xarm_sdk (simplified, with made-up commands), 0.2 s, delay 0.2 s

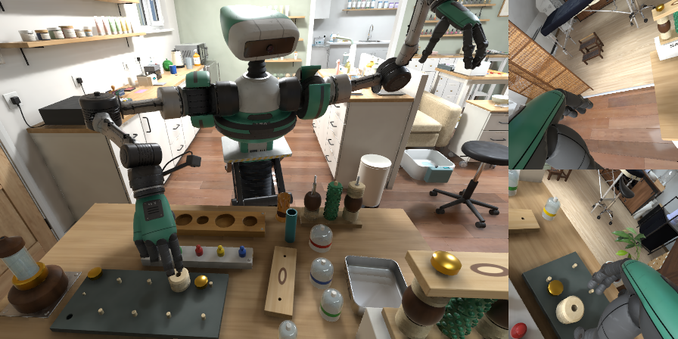R 562 -280 104, 1 -1 -100, 97 23 0, 55, tips 15 12 124, 24 82 125, 7 81 125, -10 40 66, -21 39 59. L 342 448 431, 0 0 -100, -95 -30 0, 96, tips 15 12 123, 21 -106 124, 4 -106 125, -13 -107 122, -28 -104 102. Base. Camera 949 -157 530, -85 13 -51, 17 99 -2
right.set_servo_cartesian([561.7, -279.5, 104.1, 179.8, 0.6, 103.2])
right.set_gripper_position(486)
right.move_thumb(15.3, 11.6, 124.2)
right.move_index(23.8, 81.9, 125.3)
right.move_middle(6.6, 81.1, 125.4)
right.move_ring(-9.6, 40.1, 66.1)
right.move_little(-21.3, 39.2, 59.4)
left.set_servo_cartesian([341.8, 447.6, 431.2, -180.0, 0.2, -72.7])
left.set_gripper_position(850)
left.move_thumb(15.1, 12.0, 123.1)
left.move_index(21.1, -105.7, 124.2)
left.move_middle(4.0, -106.2, 125.3)
left.move_ring(-12.5, -106.9, 121.5)
left.move_little(-28.1, -104.4, 102.2)
base.move(0.0, 0.0, 0.0)

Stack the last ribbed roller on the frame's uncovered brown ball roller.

right.set_servo_cartesian([569.1, -276.3, 60.2, 179.9, 0.6, 103.2])
right.set_gripper_position(393)
right.move_thumb(15.3, 14.5, 124.3)
right.move_index(22.8, 79.3, 125.4)
right.move_middle(6.6, 79.3, 124.9)
right.move_ring(-9.8, 40.0, 66.2)
right.move_little(-21.3, 39.2, 59.9)
left.set_servo_cartesian([342.1, 447.6, 431.1, -180.0, 0.2, -72.7])
base.move(0.0, 0.1, 0.0)
